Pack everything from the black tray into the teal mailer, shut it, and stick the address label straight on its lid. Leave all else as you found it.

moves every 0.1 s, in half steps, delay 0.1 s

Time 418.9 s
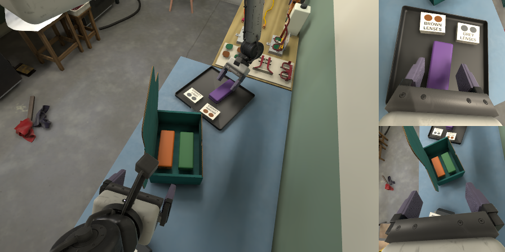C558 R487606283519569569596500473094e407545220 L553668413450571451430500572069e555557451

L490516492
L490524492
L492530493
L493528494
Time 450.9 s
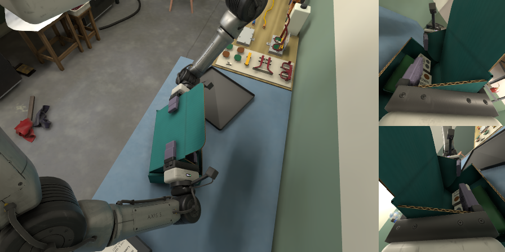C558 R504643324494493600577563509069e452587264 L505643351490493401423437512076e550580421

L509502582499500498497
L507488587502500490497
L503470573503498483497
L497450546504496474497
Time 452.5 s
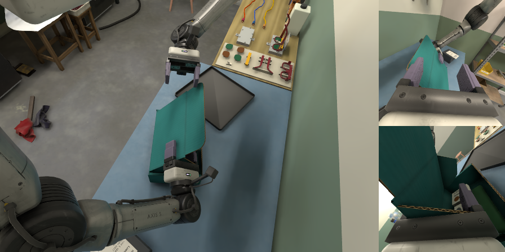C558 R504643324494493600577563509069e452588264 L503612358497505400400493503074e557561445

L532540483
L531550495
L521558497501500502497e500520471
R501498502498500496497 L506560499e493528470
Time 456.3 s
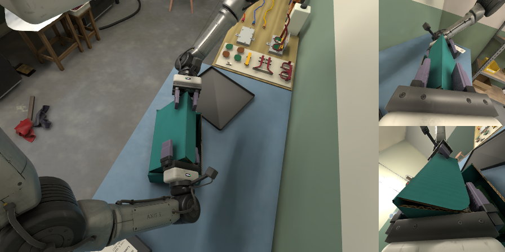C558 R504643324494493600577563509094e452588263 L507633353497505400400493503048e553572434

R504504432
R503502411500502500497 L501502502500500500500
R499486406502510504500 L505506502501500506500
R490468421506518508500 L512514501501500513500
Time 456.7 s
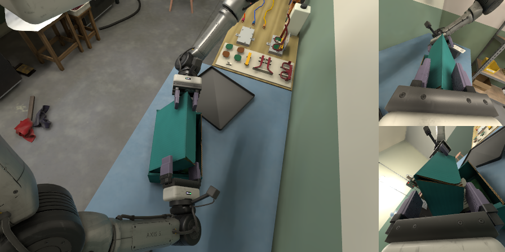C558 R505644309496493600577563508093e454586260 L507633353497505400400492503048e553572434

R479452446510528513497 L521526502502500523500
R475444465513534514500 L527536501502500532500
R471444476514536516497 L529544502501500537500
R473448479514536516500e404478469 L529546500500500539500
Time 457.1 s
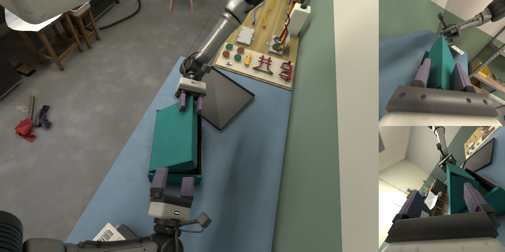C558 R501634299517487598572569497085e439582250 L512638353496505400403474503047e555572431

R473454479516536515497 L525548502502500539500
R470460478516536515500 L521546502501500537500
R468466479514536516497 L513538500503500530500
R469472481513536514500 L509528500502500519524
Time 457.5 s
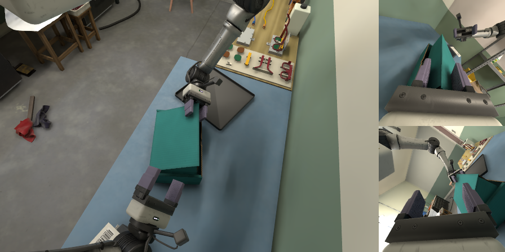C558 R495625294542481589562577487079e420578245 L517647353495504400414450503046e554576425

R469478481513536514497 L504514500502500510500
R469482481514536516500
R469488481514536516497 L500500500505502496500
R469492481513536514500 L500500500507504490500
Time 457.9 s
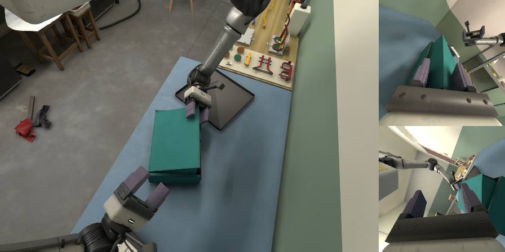C558 R489620290565480573549585480073e403573246 L518650353494504400417444502055e554577423

R467498480513536514497 L505496497512506483500
R467502480514536516500 L510496498518510476500
R466508483514536516497 L512496497521512473500
R466510483513536514500 L512500497521512473500
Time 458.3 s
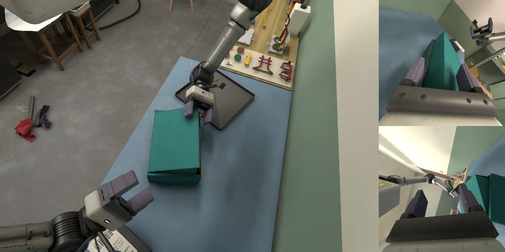C558 R482620286584482552533592478067e390569251 L519649353490515402411455502070e557574425

R466514483513536514497e454488534 L509510496522510470500e517484508
R465520481513536514500 L509522496522508470500e508492503
R465526481514536516497 L509530496521506473500
R463528482514536516500 L505534497517504479500
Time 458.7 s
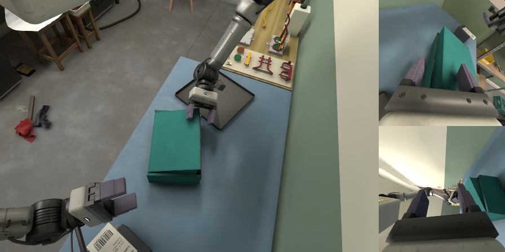C558 R475623282595488527518596480061e380567258 L521652352488532406404474503070e560570427

R461532483514536516497 L504532498511502486500
R461536483511536515500 L502526499507500492500
R461540483511536515497 L502522499
R462542480513536514500 L500520500501500497500
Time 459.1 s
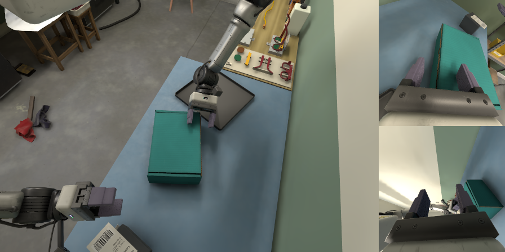C558 R466631278600499498501599487055e372566272 L522658351490540409402482502070e559572426

R460546481514536516497 L500514500
R460548481514536516500 L498504501
R459552482514536516497 L501490502
R460554481513536514500 L500474500
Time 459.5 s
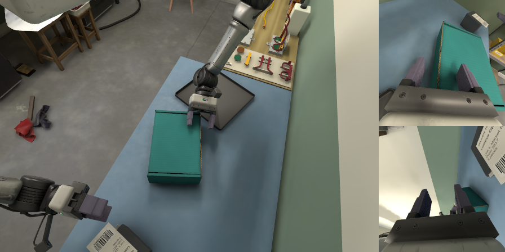C558 R459640274597509476490599497049e369567281 L522660351491540409402482503070e558573425

R460558481512536517497e504514553 L496452491506496495500
R460562481512536517500e510516550 L492442486513494490500
R460562479512534517497 L472458493522496486500
R463558482513532514500 L460484505528500485500e485498525
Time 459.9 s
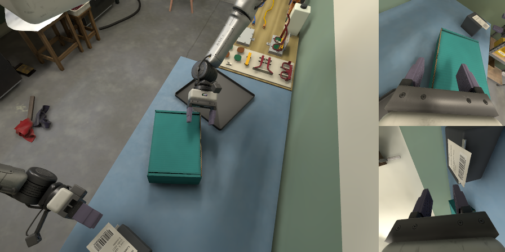C558 R450654270585524452479597511043e371571294 L520650350496548413401489498070e558569434

R471544485509526509497 L452502515529504487500
R480530489505518506500 L458508519528508489500
R491516495503508505496 L469508519523508492500
L480506514515506495500
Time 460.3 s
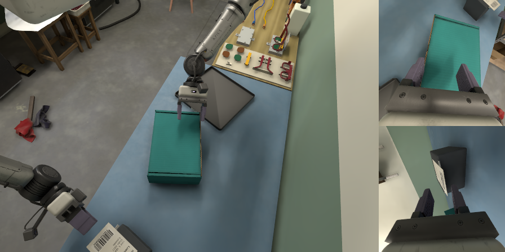C558 R445660267576530443476595518036e373574299 L512650353497563423400496500070e557569435

R499500498500500500500
L497500503502502499500
hold
hold
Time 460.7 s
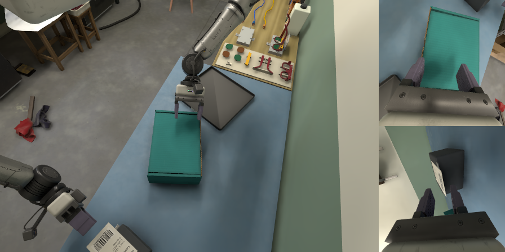C558 R445661267576531443475595519036e373574300 L510651354496567426400498503070e557569434

R510502493
R520504486
R528504479
R529506478
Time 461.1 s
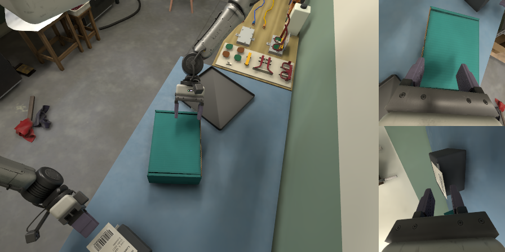C558 R448661265576531443475595518036e374575299 L510651354496567426400498503070e557569434

R526506479
R522506486
R512504492
R505502496
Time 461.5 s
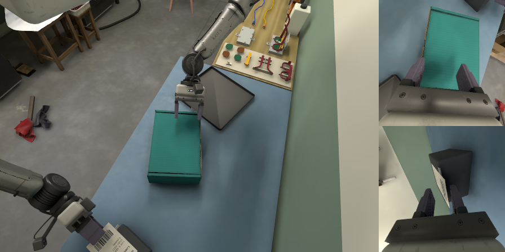C558 R453662262576531443475595518036e377577298 L510651354496567426400498503070e557569434

hold
R500500500500500500464
hold
hold
hold
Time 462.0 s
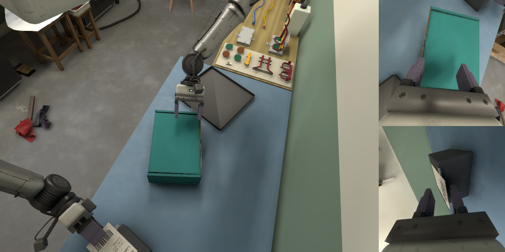C558 R453663261576531443475595518036e378578298 L510651354496567426400497503070e557569434

hold
hold
hold
hold
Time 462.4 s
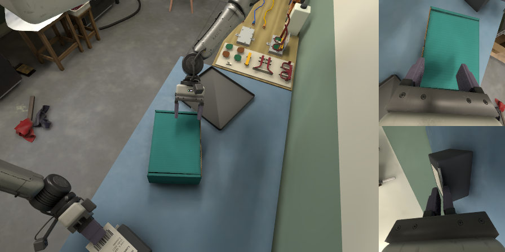C558 R453663262576531443475595519005e378578298 L510651354496567426400497503070e557569434

hold
hold
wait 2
R494490505 L500500500500500500460
R488476508 L500500500500500500460
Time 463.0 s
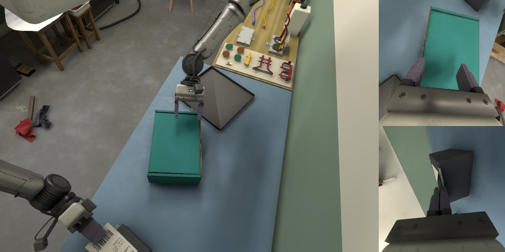C558 R453662261576530443476595518000e378577298 L510651354496567426400497503070e557569434

R480464514 L500500500500500500460
R480452514e458464510 L498500501500500500460
R483434521e449454514 L500500500500500500460
R489422534500496500500 L500500500500500500464
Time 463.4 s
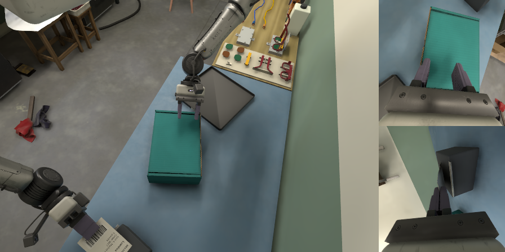C558 R449654264576531443475595519000e372572300 L510651354496567426400498503044e557569434

R514442560500488500500
R544468581499480498500
R565486593499476498500
R568492596500474500500e516514515
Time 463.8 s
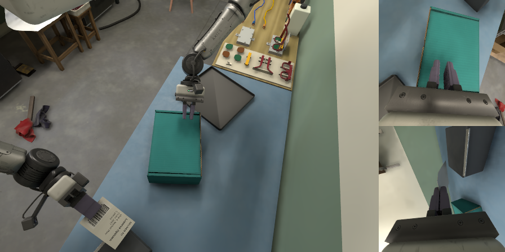C558 R454644277581531451474595516000e365566305 L510651354496567426400498503013e557569434

R566492595500474500500e518518511
R567494593500474500500e522520514
R567496593500476500500e526524519
R567496593500476500500
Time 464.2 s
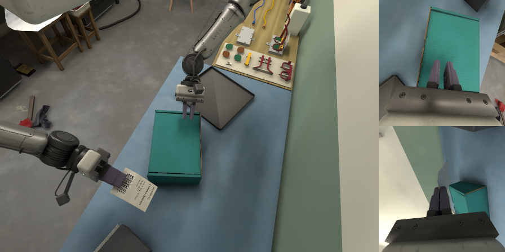C558 R468642297589531466471595511000e369569309 L510651354496567426400498503013e557569434

R567498593500476500500
R565502593502476499500
R564504596502476499500
R561506595500476500500
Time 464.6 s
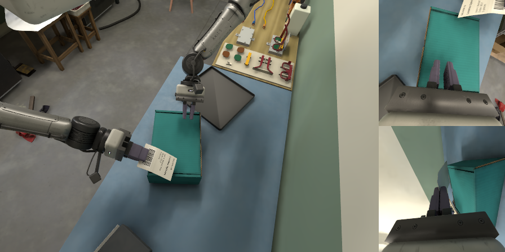C558 R481642316593531481470595506000e375574314 L510651354496567426400498503013e557569434

R557508591500476500500
R550510580500478500500e545528506
R537510562500484500500e536522501
R524508542500488500500
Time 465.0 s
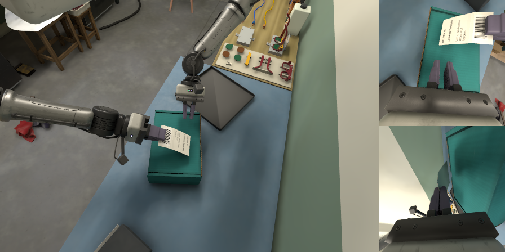C558 R493644334595531495469595501000e384580318 L510651354496567426400498503013e557569434

R512504521
hold
R500500500
hold
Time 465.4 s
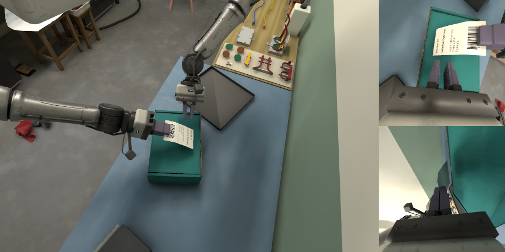C558 R495644338595531499469595500000e388582318 L510651354496567426400498503013e557569434

R500502500
R500510500
R500520500 L499500498
R500526500 L500502487
R497528499 L501506473
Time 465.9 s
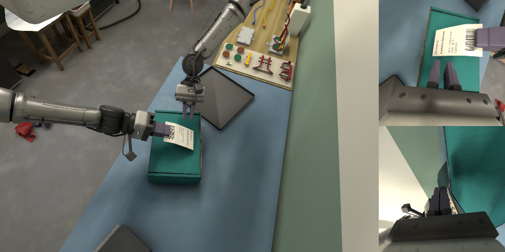C558 R495647338595531499469595500000e389583317 L510651354496567426400497503013e557569434

R493526499 L501508453500498500500
R491524500 L502510442
R489524501 L502510437
R490526498 L502510446
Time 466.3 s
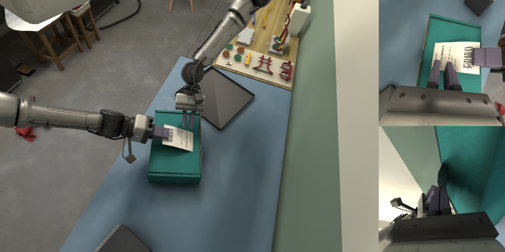C558 R493652338595531499469595500000e392585315 L510653344497567426400497502013e557573427

R491524500 L501512460
R492520502 L501516473
R495512503 L500520485
L499520487
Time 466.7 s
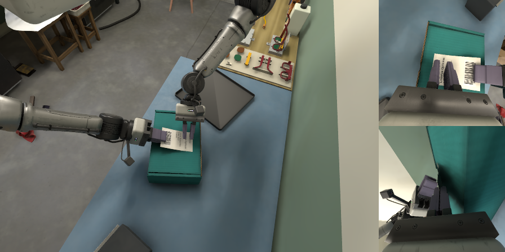C558 R492657338595531499469595500000e394586314 L511655336497567426400498502013e557576420

L499518489
L500516491
L500510496
hold
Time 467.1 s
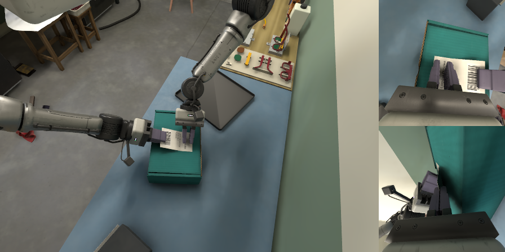C558 R492657338595531499469595500000e394586314 L511658334497566425400497502013e555578418

hold
R500500500
R500500500500500500512
R500496500
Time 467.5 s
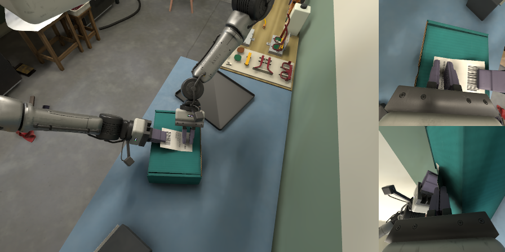C558 R492657338595531499469595500000e394586313 L511658334497566425400497502013e555578417

R500490500500500500515
hold
hold
hold
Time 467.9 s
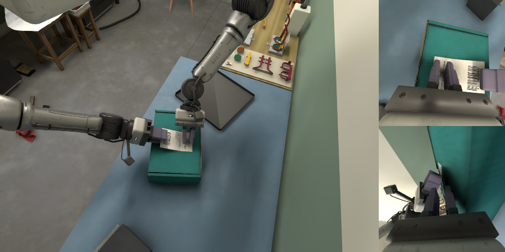C558 R492656338595530499470595501015e393586314 L511658334497566425400497502013e555578417

R496500500
R487498501
R474496501
R461496500
